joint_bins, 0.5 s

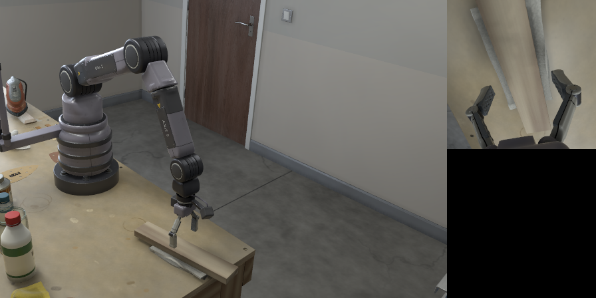R joints 2 60 90 0 29 -13, 492 -16 65, 1 0 -100, 19 -98 0, 76. Camera 1174 -655 782, -60 67 -44, 72 69 8

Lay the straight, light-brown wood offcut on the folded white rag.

128 103 134 128 147 128 210
